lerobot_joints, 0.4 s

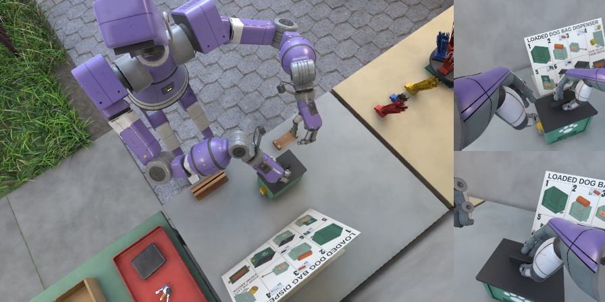R joints 75 4 -57 90 21 -76 74, 553 151 989, 5 45 -89, 100 -2 4, 18, tips 16 29 123, 27 62 125, 8 62 124, -10 43 57. L joints 56 62 -19 115 68 -71 42, 512 248 1071, 6 -39 -92, -100 -1 -6, 20, tips 15 -29 124, 24 -64 125, 6 -64 125, -10 -40 66. Torso joints 465. Base. Camera 759 -144 2037, -34 16 -93, 58 81 -7
{"right_j1.pos": 74.6, "right_j2.pos": 3.7, "right_j3.pos": -57.4, "right_j4.pos": 90.5, "right_j5.pos": 21.3, "right_j6.pos": -75.9, "right_j7.pos": 73.9, "right_grip.pos": 19, "right_thumb_x.pos": 16.1, "right_thumb_y.pos": 29.4, "right_thumb_z.pos": 123.5, "right_index_x.pos": 26.8, "right_index_y.pos": 62.3, "right_index_z.pos": 124.9, "right_middle_x.pos": 8.3, "right_middle_y.pos": 62.5, "right_middle_z.pos": 124.5, "right_ring_x.pos": -10.2, "right_ring_y.pos": 42.7, "right_ring_z.pos": 57.0, "left_j1.pos": 56.2, "left_j2.pos": 61.6, "left_j3.pos": -18.9, "left_j4.pos": 115.3, "left_j5.pos": 67.7, "left_j6.pos": -70.6, "left_j7.pos": 42.3, "left_grip.pos": 21, "left_thumb_x.pos": 15.0, "left_thumb_y.pos": -29.1, "left_thumb_z.pos": 124.1, "left_index_x.pos": 24.1, "left_index_y.pos": -64.4, "left_index_z.pos": 125.2, "left_middle_x.pos": 5.8, "left_middle_y.pos": -64.0, "left_middle_z.pos": 125.5, "left_ring_x.pos": -10.1, "left_ring_y.pos": -40.1, "left_ring_z.pos": 65.5, "t1.pos": 464.7, "forward.pos": 0.0, "left.pos": 0.0, "turn_left.pos": 0.0}

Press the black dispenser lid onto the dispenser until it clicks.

{"right_j1.pos": 74.6, "right_j2.pos": 3.7, "right_j3.pos": -57.4, "right_j4.pos": 90.5, "right_j5.pos": 21.3, "right_j6.pos": -75.9, "right_j7.pos": 73.9, "right_grip.pos": 36, "right_thumb_x.pos": 15.1, "right_thumb_y.pos": 22.4, "right_thumb_z.pos": 124.5, "right_index_x.pos": 23.7, "right_index_y.pos": 71.6, "right_index_z.pos": 125.3, "right_middle_x.pos": 6.6, "right_middle_y.pos": 71.2, "right_middle_z.pos": 125.7, "right_ring_x.pos": -10.1, "right_ring_y.pos": 40.7, "right_ring_z.pos": 65.9, "left_j1.pos": 56.2, "left_j2.pos": 61.7, "left_j3.pos": -18.9, "left_j4.pos": 115.4, "left_j5.pos": 67.6, "left_j6.pos": -70.6, "left_j7.pos": 42.3, "left_grip.pos": 21, "left_thumb_x.pos": 14.8, "left_thumb_y.pos": -28.7, "left_thumb_z.pos": 124.1, "left_index_x.pos": 24.1, "left_index_y.pos": -64.5, "left_index_z.pos": 125.2, "left_middle_x.pos": 5.8, "left_middle_y.pos": -64.0, "left_middle_z.pos": 125.5, "left_ring_x.pos": -10.1, "left_ring_y.pos": -40.1, "left_ring_z.pos": 65.6, "t1.pos": 464.8, "forward.pos": -0.1, "left.pos": 0.0, "turn_left.pos": 0.0}
